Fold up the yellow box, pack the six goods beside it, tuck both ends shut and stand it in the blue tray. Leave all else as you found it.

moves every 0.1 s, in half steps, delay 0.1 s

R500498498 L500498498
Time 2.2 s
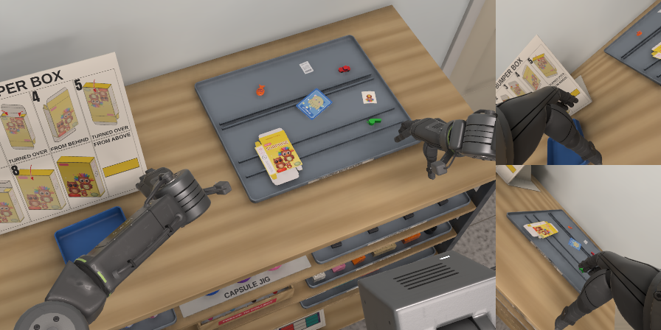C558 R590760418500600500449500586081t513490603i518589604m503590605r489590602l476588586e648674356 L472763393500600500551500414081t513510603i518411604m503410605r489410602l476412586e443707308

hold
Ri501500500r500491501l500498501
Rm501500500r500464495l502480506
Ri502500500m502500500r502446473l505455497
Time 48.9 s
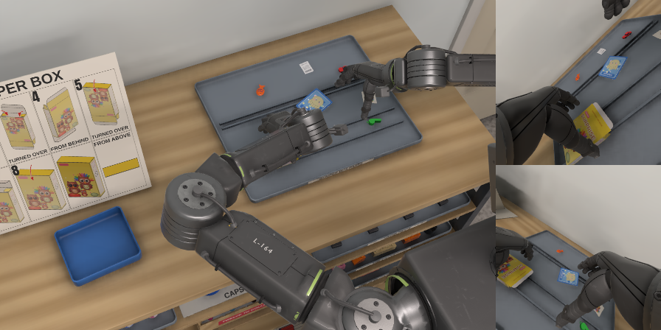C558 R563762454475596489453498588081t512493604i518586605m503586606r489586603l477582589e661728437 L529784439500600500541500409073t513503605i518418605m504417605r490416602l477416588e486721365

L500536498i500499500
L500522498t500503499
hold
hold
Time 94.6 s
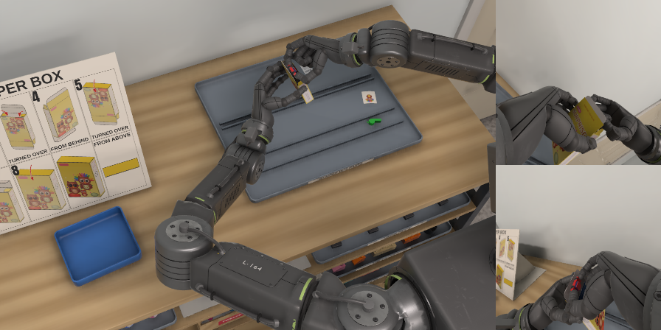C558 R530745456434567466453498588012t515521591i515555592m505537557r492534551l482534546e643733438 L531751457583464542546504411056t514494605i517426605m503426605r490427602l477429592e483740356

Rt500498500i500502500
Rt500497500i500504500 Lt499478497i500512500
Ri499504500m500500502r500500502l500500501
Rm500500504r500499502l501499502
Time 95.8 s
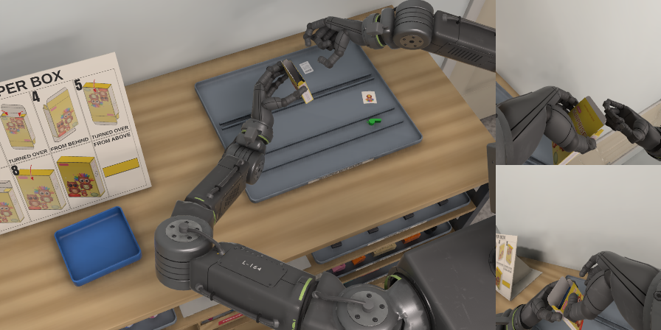C558 R544736461437570466449496586021t514516591i514563592m505537562r492534555l482533550e655728438 L531751457583464542546504411056t513494604i517426606m503426605r490427602l477429592e482740356

R566562505537446479500
R563572500537446477500
R564574498537444477500
R564572496537446477500
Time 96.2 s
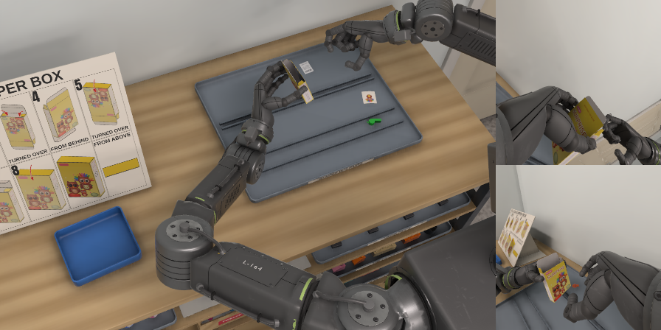C558 R555745463454582465428489568021t514516591i514563592m505537562r492534555l482533550e660731437 L531751457583464542546504411056t513494604i517426606m503426605r490427602l477429592e483740356

R564574496539444479500
R564574496539444477500
R564576496539444477500
R564576496537446477500
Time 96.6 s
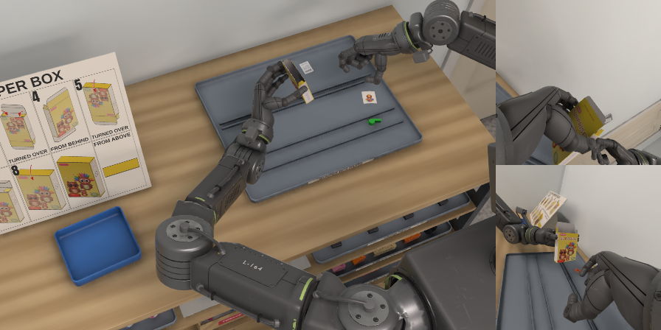C558 R566758463476593474408487538021t514516591i514563592m505537562r492534555l482533550e665736436 L531751457583464542546504411056t513494604i517426606m503426605r490427602l477429592e482740356

R564576496537446477500
R558576495535450478500e520508492
R550578496530456482500e516510493
R536580495521468488500
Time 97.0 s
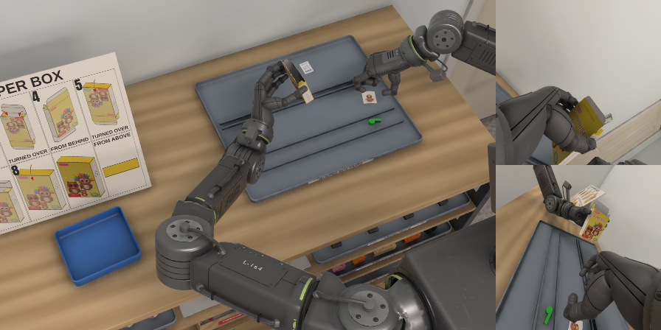C558 R578772463494599491400494505021t514516591i514563592m505537562r492534555l482533550e669739434 L531751457583464542546504411056t513494604i517426606m503426605r490427602l477429592e483740356

R521582496
R509566498
R502540498
R500516498
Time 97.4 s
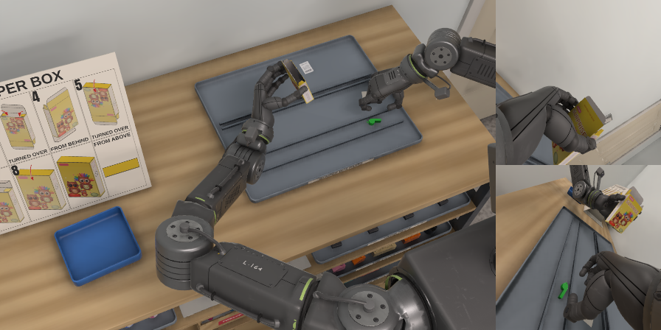C558 R583786463500600500400500491021t514516591i514563592m505537562r492534555l482533550e671742433 L532751457583464542546504411056t513494604i517426606m503426605r490427602l477429592e482740356

hold
hold
hold
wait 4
R496522497502486500500
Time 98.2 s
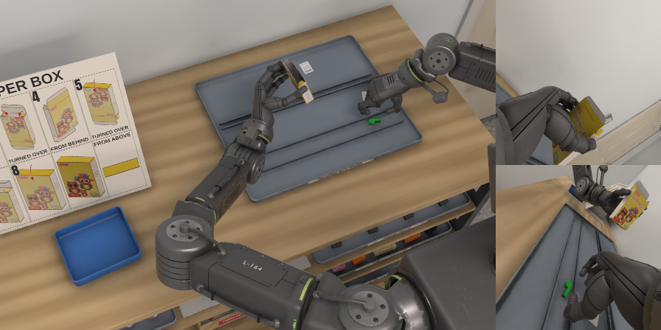C558 R582788463500600500400500491021t514516591i514563592m505537562r492534555l482533550e671743432 L531751457583464542546504411056t513494604i517426606m503426605r490427602l477429592e482740356

R493544495502474498500
R493550495500476498500
R495538495
R500520498500496500500
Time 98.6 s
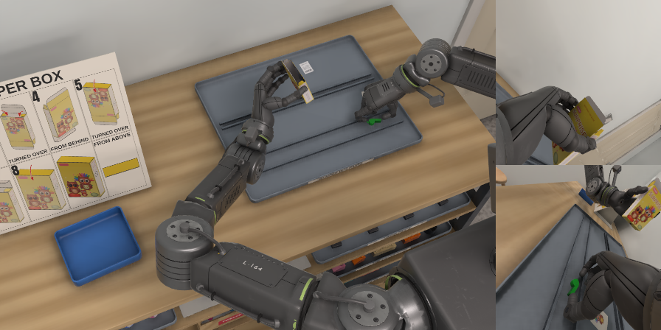C558 R581795463500600500402500479021t514516591i514563592m505537562r492534555l482533550e668746433 L531751457583464542546504411056t513494604i517426606m503426605r490427602l477429592e482740356

hold
hold
hold
Rt500504500i500497500
Rt500506500i500495500
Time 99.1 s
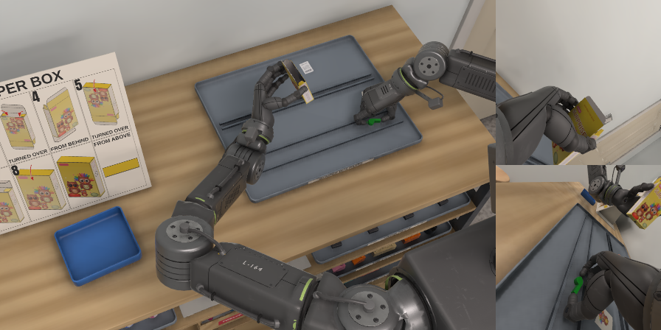C558 R581796463500600500402500478021t514516591i514563592m505537562r492534555l482533550e667747432 L531751457583464542546504411056t513494604i517426606m503426605r490427602l477429592e482740356

hold
Ri501495500
Rt499499499i500498499
Rt500499499m500500498r500501498l501500499
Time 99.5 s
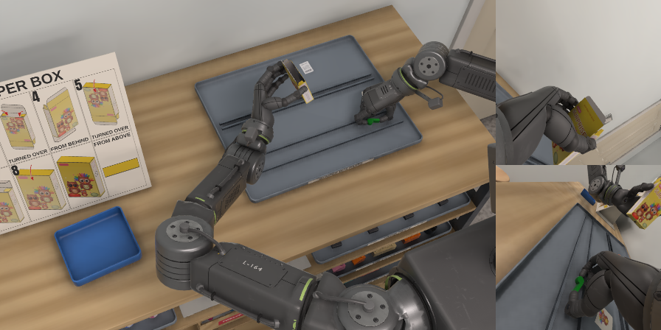C558 R581796463500600500402500478015t514520591i514559592m505537562r492534555l482533550e667747432 L531751457583464542546504411056t513494604i517426606m503426605r490427602l477429592e482740356

Rt500501498i500497499m500500497r500500498l501500498
R500500498i500498500r500500497
Rt500503499m500500497l500500498
Ri500498500
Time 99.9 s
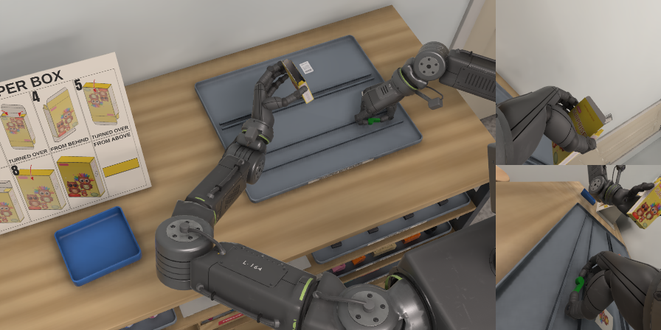C558 R582796463500600500402500478015t514520590i514559591m505537560r492534553l482533548e667747432 L531751457583464542546504411056t513494604i517426606m503426605r490427602l477429592e482740356

Rr499501499l500501499
hold
hold
R500490498 Lr499503500
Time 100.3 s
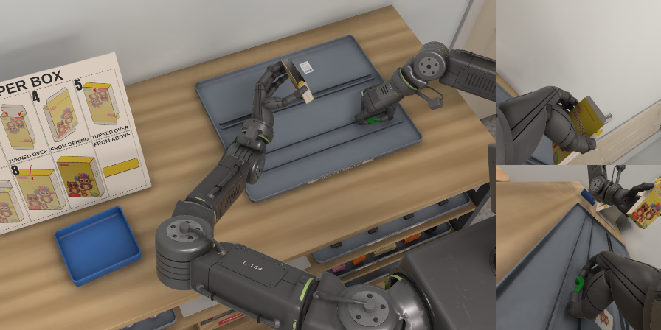C558 R581796463500600500402500479015t514520590i514559591m505537558r491534551l482534547e667747432 L531751457583464542546504411056t513494604i517426606m503426605r490427602l477429592e482740356

R500474498498502502500
R496430499489512506500
R489390502477524512500
R473374503466536518500e496462511
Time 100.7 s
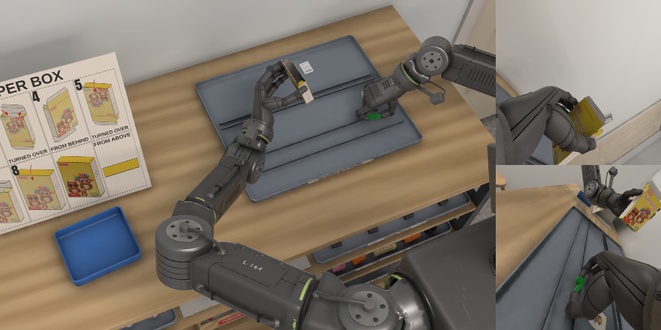C558 R581787463497600495401497485015t514520590i514559592m505537558r491535551l482534547e668745433 L532751457583464542546504411056t513494604i517426606m503426605r489426602l477429592e482740356

R456384506457544522500
R442396507453548523500
R435404508450548525500
R433406507450548525500
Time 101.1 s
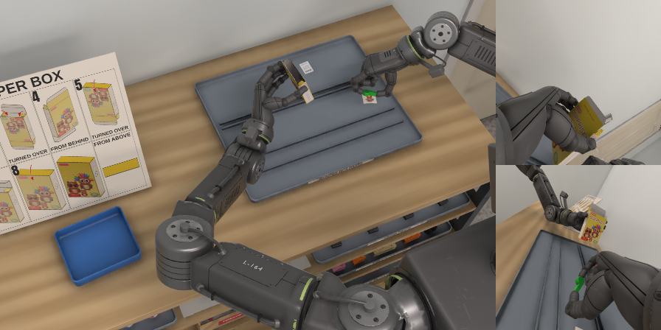C558 R571768464480594471402484514015t514520590i514559592m505537558r491535551l482534547e665740435 L531751457583464542546504411056t513494604i517426606m503426605r489426602l477429592e483740356

R434406505452548525500
R434406503452548525500
R434406503452548525500t501501500i501497499r500500499e478482508
R434408503452550525500e480476508
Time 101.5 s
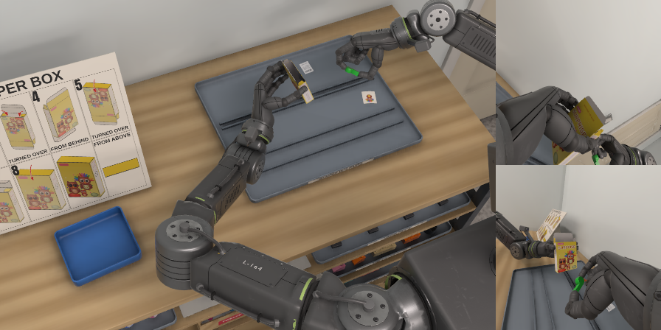C558 R560753464460581456412480542015t514520590i514559592m505537558r491535551l482534547e661739436 L531751457583464542546504411056t513494604i517426606m503426605r489426602l477429592e482740356

R434408501452550525500e480472508
R431418497452550525500e478472508
R425432489452550525500e476468507
R412464472452550525500
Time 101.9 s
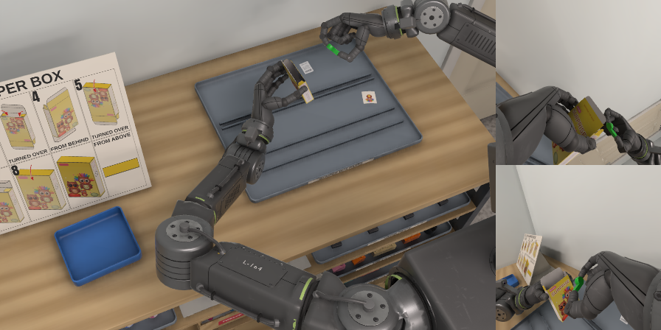C558 R548738464437560451431485571015t515520590i515558591m505537558r491534551l482534546e658734437 L531751457583464542546504411056t513494604i517426606m503426605r489426602l477429592e482740356

R407494457455546524500
R429508459468532518500
R462506474484516511500
hold
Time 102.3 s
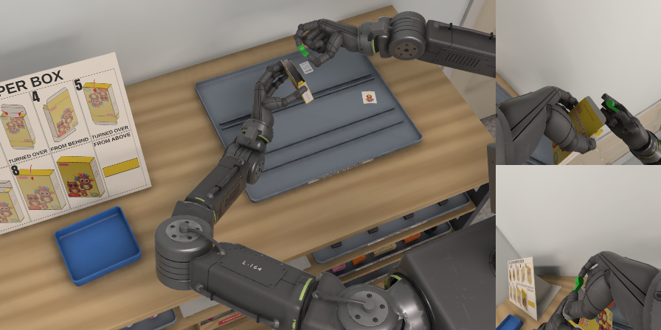C558 R533735459419540456452498587015t515520590i515558591m505537558r491534551l482534546e653729439 L531751457583463542546504411056t513494604i517426606m503426605r489426602l477429592e482740356

hold
hold
hold
R489510492
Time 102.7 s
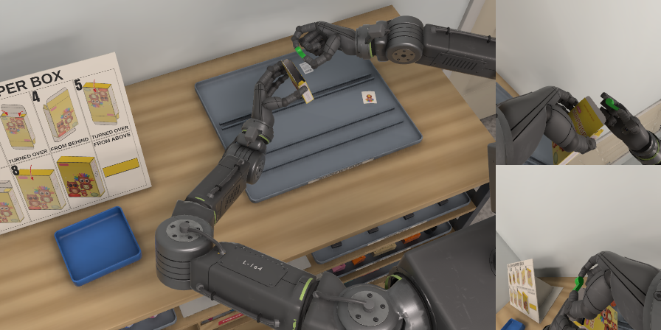C558 R532735458418538457453498588015t515520590i515558591m505537558r491534551l482534546e652729439 L531751457583464542546504411056t513494604i517426606m503426605r489426602l477429592e482740356

R476520485
R473532482
R476534485
R491534492
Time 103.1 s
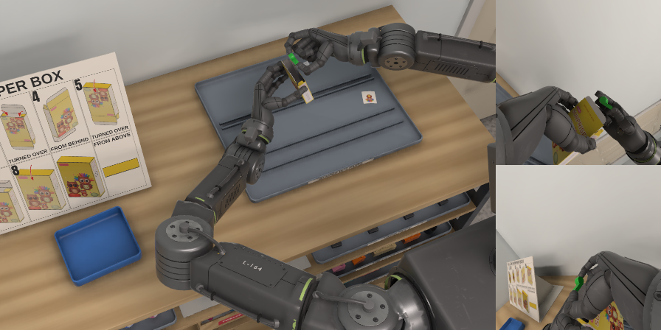C558 R529739457418538457453498588015t515520590i515558591m505537558r491534551l482534546e649731439 L531751457583464542546504411056t513494604i517426606m503426605r489426602l477429592e482740356

R504530499
R510520502
hold
hold
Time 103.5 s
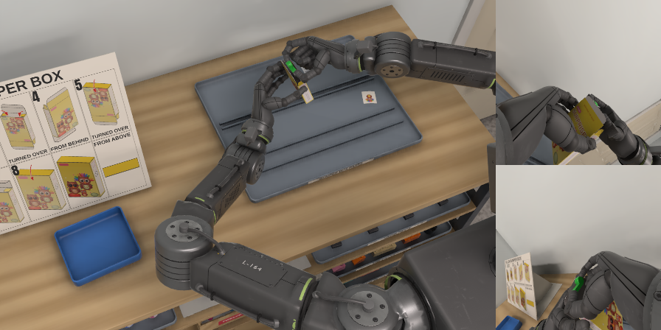C558 R529744457418538457453498588015t515520590i515558591m505537558r491534551l482534546e649734438 L531751457583464542546504411056t513494604i517426606m503426605r489426602l477429592e482740356

R501500496
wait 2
Lt499478497r501504500
hold
Rt500501500i500499500
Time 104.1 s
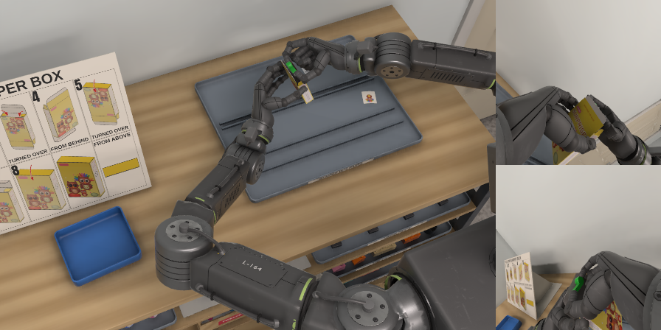C558 R529744457418539457453498588015t515520590i515558591m505537558r491534551l482534546e649735438 L531751457583464542546504411056t513494604i517426606m503426605r489426602l477429592e482740356

Rt501500500i500499500
Rt500499500i500501500
Rt500498500i500502500
Rt499497500i500503500
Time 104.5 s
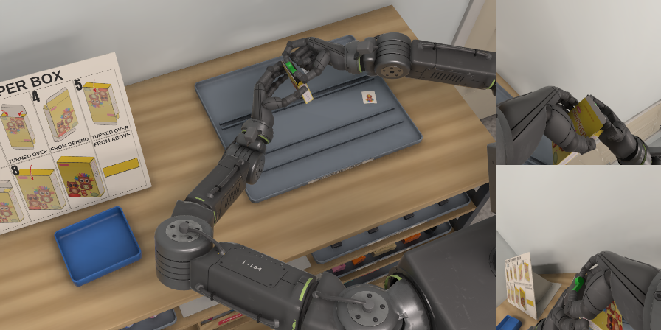C558 R529744457418539457453498588016t515519591i514559592m505537558r491534551l482534546e649735438 L531751457583464542546504411056t512494604i517426606m503426605r489426602l477429592e482740356

Rt499497500i500503500
Ri499502500m500500502r500500502l500500501
Rm500500503r500499502
R510488502t499499500m500500504r500499504
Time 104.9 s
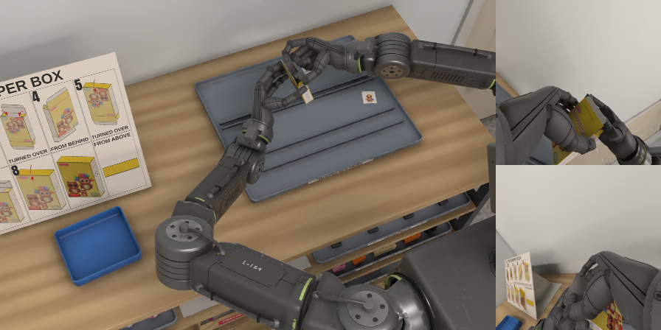C558 R529744457418539457453498588021t514516591i514562592m505537558r491534551l482534547e649735438 L531751457583464542546504411056t512494604i517426606m503426605r489426602l477429592e482740356

R525468509r500499502l500500501
R551446522r500500502l500500501
R579426534l500500501
R579432534l500500501
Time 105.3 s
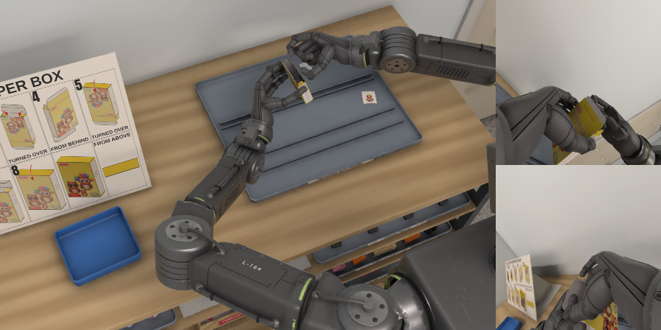C558 R532740458418539457453498588022t513515591i514562592m505537562r491533554l482534548e652732438 L531751457583464542546504411056t512494604i517426606m503426605r489426602l477429592e482740356

R553454521
Lt501477497
hold
Rm500500501
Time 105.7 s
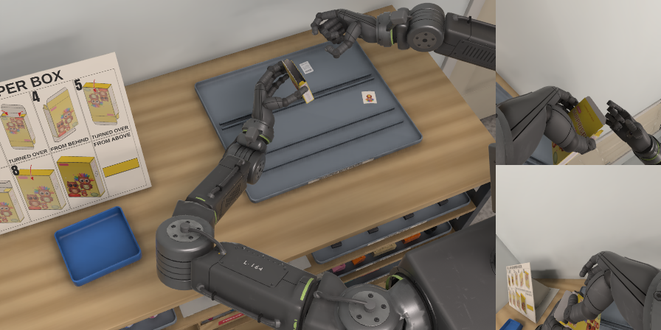C558 R542731463418538457453498588022t513515591i514562592m505537562r491534555l481534549e659729438 L532751457583464542546504411056t512494604i517426606m503426605r489426602l477429592e482740356

hold
hold
B500501500
B500509500
B500524500
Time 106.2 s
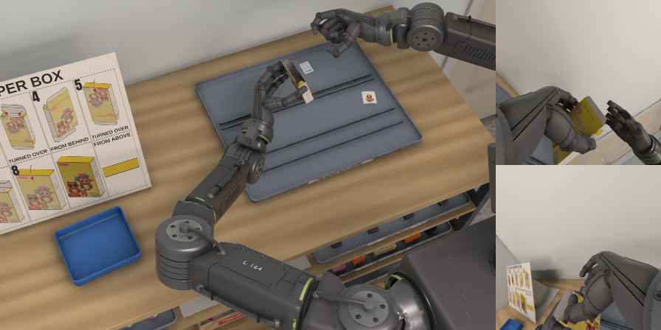C558 R542731463418538457453498588022t513515591i514562592m505537563r491534555l481534549e659729438 L531751457583464542546504411056t513494604i517426606m503426605r489426602l477429592e482740356

B500540501
R487498491 B501550501
B501552502
B501546501
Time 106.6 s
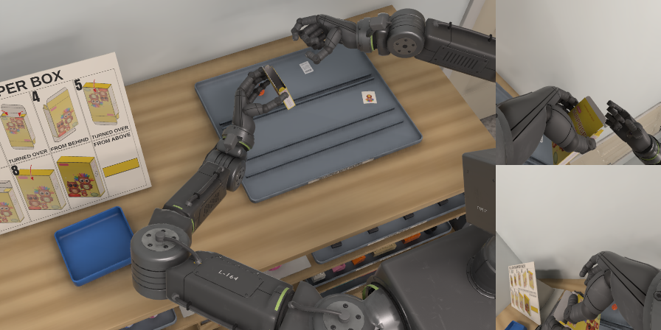C558 R529731458418538457453498588022t513515591i514562592m505537563r491534555l481534549e646728432 L518751452583464542546504411056t513494604i517426606m503426605r489426602l477429592e469740350

B500534501
B500517500
hold
hold
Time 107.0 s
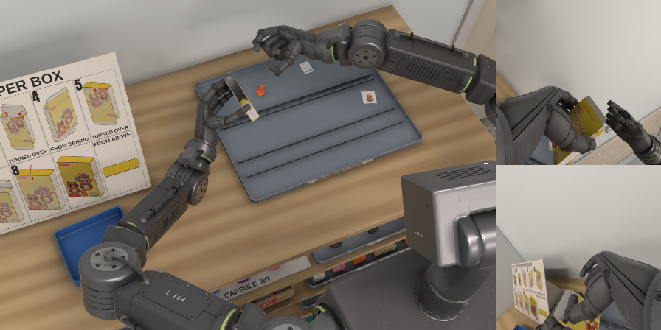C558 R513731451419539457452498588022t513515591i514562592m505537563r491534555l481534549e632729427 L503751445583463542547504412056t513494604i517426606m503426605r490426602l477429592e456740344

hold
hold
hold
hold
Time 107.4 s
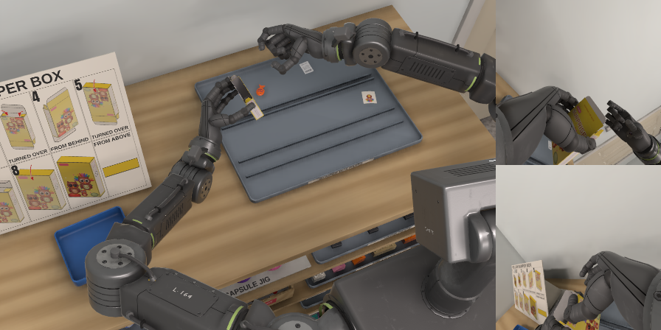C558 R516731452418538457452498588022t513515591i514562592m505537563r491534555l481534549e632729427 L505751446583464542546504412056t513494604i517426606m503426605r489426602l477429592e456740344

hold
hold
hold
hold
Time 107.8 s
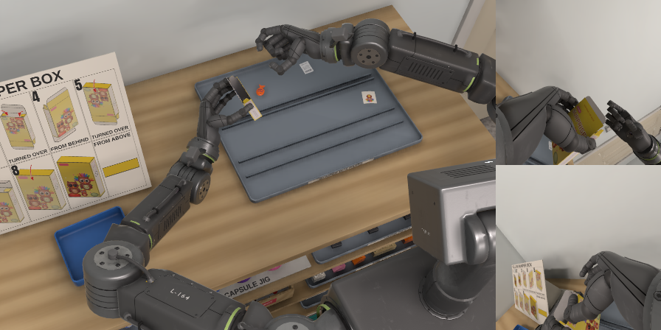C558 R515731452419538457452498588022t513515591i514562592m505537563r491534555l481534549e632729427 L504751446583464542547504412056t513494604i517426606m503426605r489426602l477429592e456740344

hold
R502520513519490487500t501505500i501495500l501499501
R502540531536480472500
R504556544551472461500i501495500
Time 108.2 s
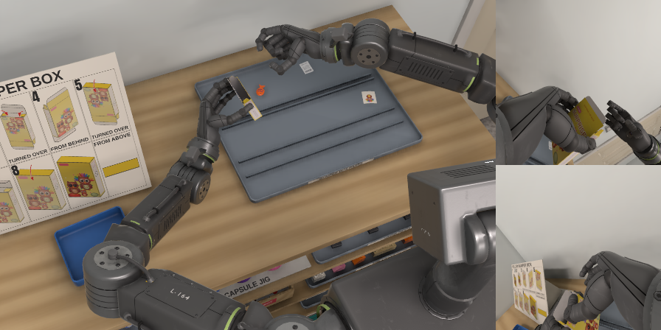C558 R515733453421544457450495586019t514517591i514560592m505537563r491534555l482533549e631729427 L505751446583464542547504412056t513494604i517426606m503426605r489426602l477429592e456740344

R501560545553470460500t500503500i500496500
R502562543555470458500
R504562544555470458500t500502500i500499500
R504562544555470458500t500499500i500499500
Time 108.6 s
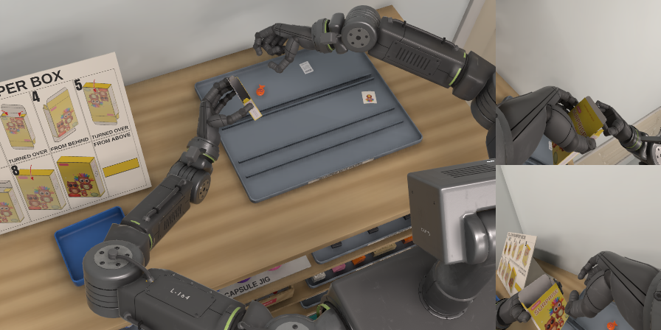C558 R516744461439569461435485575013t514521591i514556592m505537563r492534555l482533550e624730428 L504751446583464542547504412056t513494604i517426606m503426605r489426602l477429592e456740344

R504562544555470458500t500502499i501496499m500500499
R502564543555470458500t500501500i500500499
R502564543555470458500t500503499i500498499
R504566542555470458500t500501500i499502500e446492495
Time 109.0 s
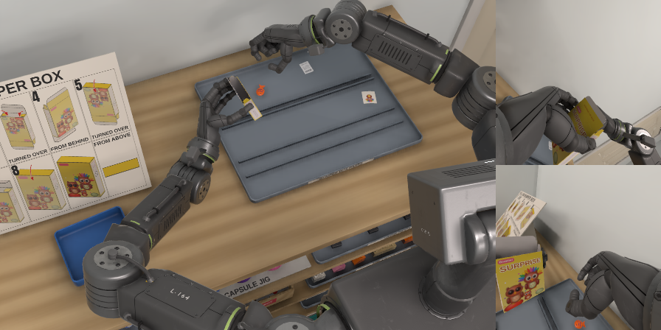C558 R517755469465591479419481556010t514523590i515553591m505537562r492534555l482533550e615729428 L504751446583464542547504412056t513494604i517426606m503426605r489426602l477429592e456740344

R504566542555470458500m500500501
R504566542555470458500i500502501
R502568539555472460500
R504572533550474465500
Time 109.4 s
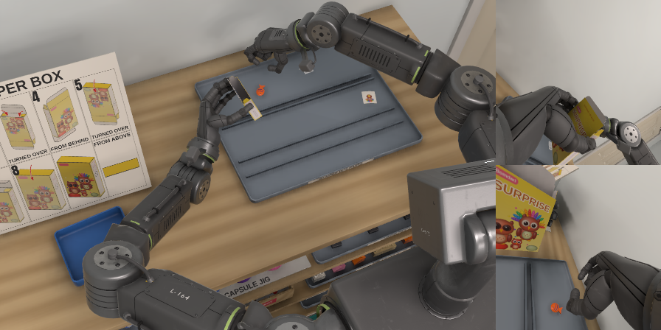C558 R518767478490599507407488534010t514524590i514555591m506537562r492534555l482533550e606728427 L504751446583464542547504412056t513494604i517426606m503426605r490426602l477429592e456740344

R505576527541478469500
R505580517526486481500
R503580507
R502558500
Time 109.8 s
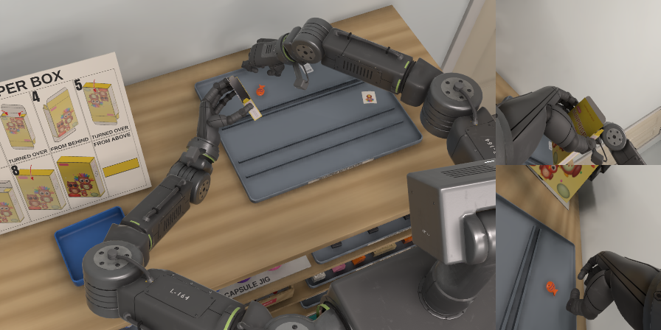C558 R518781484506595531402499519010t514524590i515556592m505537563r492534555l482533550e600732425 L504751446583464542547504412056t513494604i517426606m503426605r489426602l477429592e456740344

Lt502477497r500504500
hold
hold
hold
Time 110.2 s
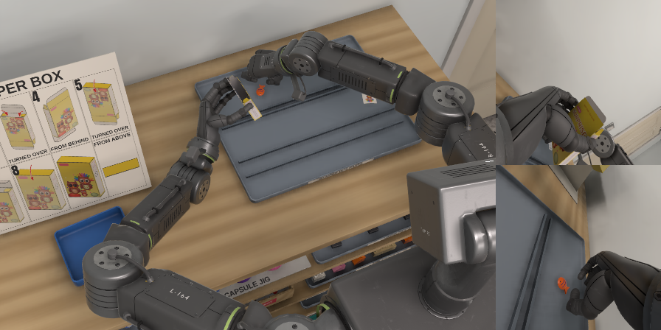C558 R518788485506594533402500518010t514524590i515556592m505537563r492534555l482533550e599736424 L504751446583464542547504412056t514494604i517426606m503426605r489427602l477429592e456740344

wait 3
Lt499477497
hold
hold
R499522494502504500500
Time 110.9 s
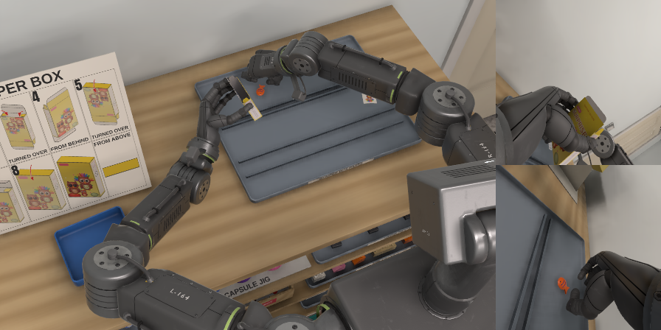C558 R518788485506594533402500519010t514524590i515556592m505537563r492534555l482533550e599736424 L504751446583464542547504412056t514494604i517426606m503426605r489427602l477429592e456740344

R498544491502506500500e487514493
R498550489502506500500e483522495
R499538494500504500500e483516493
hold
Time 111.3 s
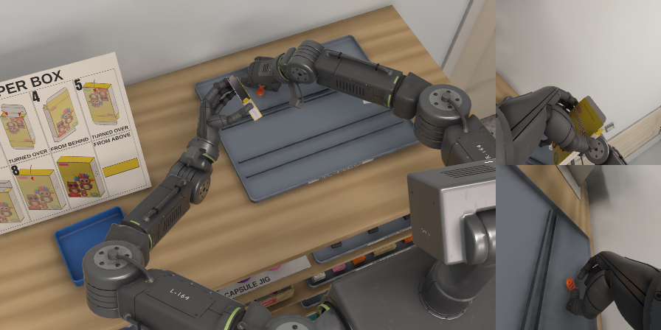C558 R518794484507594534402500521010t514524590i515556592m505537563r492534555l482533550e598738424 L504751446583464542547504412056t514494604i517426606m503426605r489427602l477429592e456740344

R503508496
hold
hold
Rt500505500i500495500
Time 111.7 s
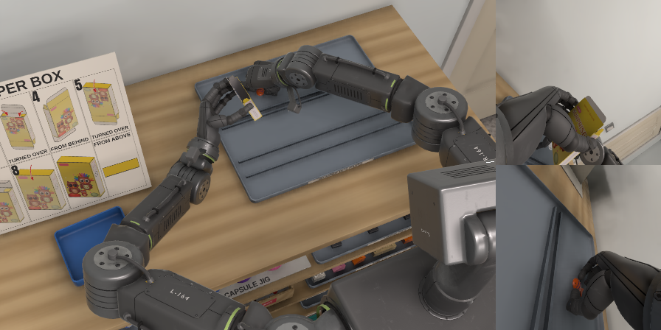C558 R518796484507594534402500522010t514524590i515555591m505537563r492534555l482533550e597739423 L504751446583464542547504412056t514494604i517426606m503426605r489427602l477429592e456740344

Lt498478497m501507500
hold
Rt501499500i500499500m500500499
Rt501500499m500500498r500501498l500500499
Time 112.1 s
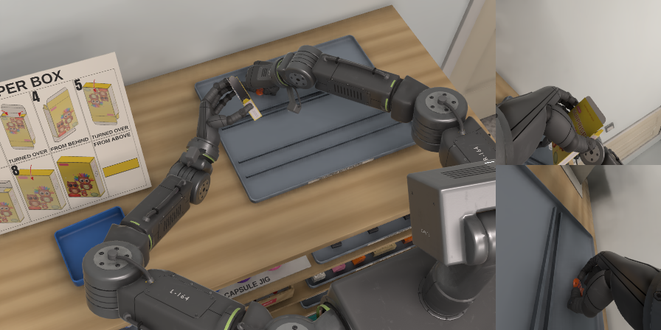C558 R518796484507594534402500522006t514526591i515553592m506537563r492534555l482533550e597739423 L504751446583464542547504412056t513494604i518426606m504426606r489426602l477429592e456740344

Rt501501499i501498499m500500497r500500498l500500498
Rm500500497r500500497
Ri500498500m500500497r500500498l500500498
hold
